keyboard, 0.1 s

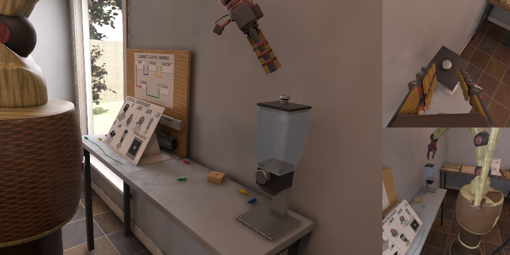R 228 16 820, 54 83 -15, -27 0 -96, 44. Camera 511, 1 25 97, 100 -5 0

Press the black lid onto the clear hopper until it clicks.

-
